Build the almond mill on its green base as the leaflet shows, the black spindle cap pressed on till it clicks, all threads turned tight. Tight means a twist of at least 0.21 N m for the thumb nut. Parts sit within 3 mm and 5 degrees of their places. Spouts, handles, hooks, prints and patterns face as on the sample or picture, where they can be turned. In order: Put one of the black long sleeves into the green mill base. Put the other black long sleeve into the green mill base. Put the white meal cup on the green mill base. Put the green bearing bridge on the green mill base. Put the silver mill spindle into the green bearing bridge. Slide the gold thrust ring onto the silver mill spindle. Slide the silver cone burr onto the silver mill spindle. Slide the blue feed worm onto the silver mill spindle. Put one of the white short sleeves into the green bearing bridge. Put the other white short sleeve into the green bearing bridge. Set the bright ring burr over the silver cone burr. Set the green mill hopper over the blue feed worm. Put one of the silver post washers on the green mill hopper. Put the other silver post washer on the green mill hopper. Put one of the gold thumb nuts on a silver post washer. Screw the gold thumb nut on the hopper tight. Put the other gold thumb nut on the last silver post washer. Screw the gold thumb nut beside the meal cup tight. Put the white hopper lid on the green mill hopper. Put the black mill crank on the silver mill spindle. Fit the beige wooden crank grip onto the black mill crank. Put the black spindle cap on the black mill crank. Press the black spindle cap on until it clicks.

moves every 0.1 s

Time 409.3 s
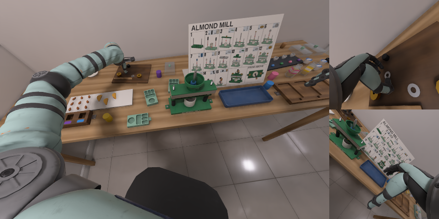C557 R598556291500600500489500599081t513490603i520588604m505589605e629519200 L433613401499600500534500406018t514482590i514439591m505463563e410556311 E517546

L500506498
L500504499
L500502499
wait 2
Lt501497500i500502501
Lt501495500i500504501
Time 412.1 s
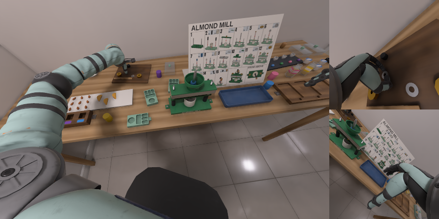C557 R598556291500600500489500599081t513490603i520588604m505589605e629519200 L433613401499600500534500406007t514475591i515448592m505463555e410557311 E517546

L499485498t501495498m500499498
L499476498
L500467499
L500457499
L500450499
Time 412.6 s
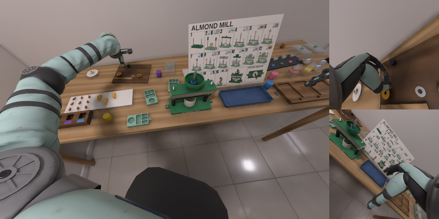C557 R598556291500600500489500599081t513490603i520588604m505589605e629519200 L433599401499600500534501406008t515475591i515448592m505462553e408550311 E517546

L500447499
L500447499
L501447498499500500500
L504448497499501500500
L515455491500503500500e506480501
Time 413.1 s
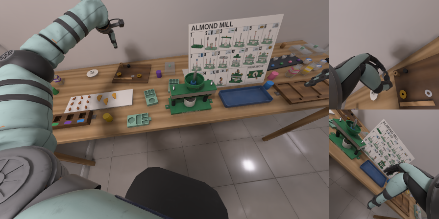C557 R598556291500600500489500599081t513490603i520588604m505589605e629519200 L433570401500600500533500406008t515475591i515448592m505462553e410539312 E517546

L526463484500505500500
L536476478500507500500
L542489475500509500500
L544496474500509500500
L544499473500509499500
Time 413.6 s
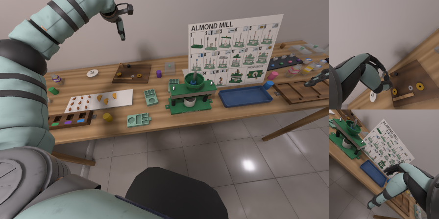C557 R598556291500600500489500599081t513490603i520588604m505589605e629519200 L453559390499600500520501402008t515475591i515448592m505462553e410534311 E517546

L545499473499509499500
L545499473499509500500
L545499473500509500500
L545499474500509499500
L545499473499509499500
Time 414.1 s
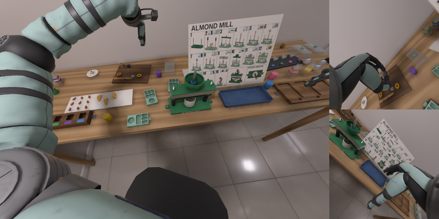C557 R598556291500600500489500599081t513490603i520588604m505589605e629519200 L479559375499600501503501400008t515475591i515448592m505462553e416533314 E517546

L544499473499509499500
L544499474500509500500
L544498474500509500500
L544498473499509499500
L544498473499509499500
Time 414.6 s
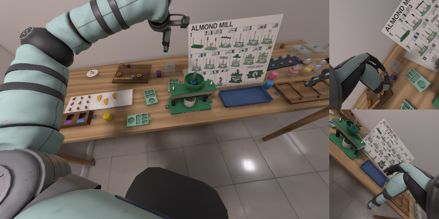C557 R598556291500600500489500599081t513490603i520588604m505589605e629519200 L504559361499600500485500401008t515475591i515448592m505462553e429531318 E517546

L543498474500509499500
L543498474500510500500
L544498473500509500500
L544499473500509499500
L543499474500509499500
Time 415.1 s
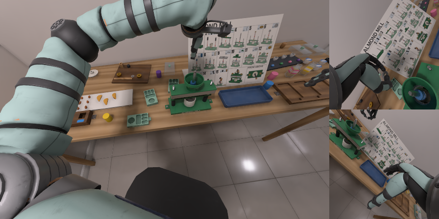C557 R598556291500600500489500599081t513490603i520588604m505589605e629519200 L529559346499600500468500405008t515475591i515448592m505462553e448530320 E517546

L541501475500509499500
L535512478500508499500
L527521483500506499500
L515523490
L504519496
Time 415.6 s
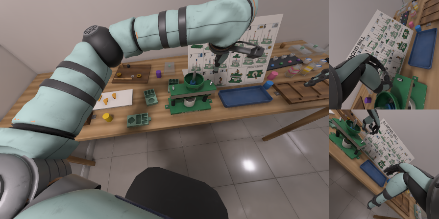C557 R598556291500600500489500599081t513490603i520588604m505589605e629519200 L547567336500600500457500410008t515475591i515448592m505462553e462534319 E517546

L500509498
L498502499
L498499499
Lt501495498i500505497
L499498499500501500500
